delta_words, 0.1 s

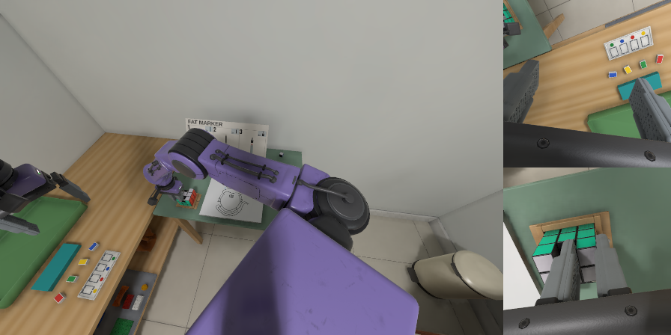R -344 706 366, 0 100 0, -99 0 14, 20. L -456 377 160, 0 100 0, -64 0 -77, 94. Base. Head -50 52. Camera 1530, 0 79 61, 100 0 0

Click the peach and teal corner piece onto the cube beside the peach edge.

R down 2 tipaway 0 close 20 L right 0 B500500500 E501500
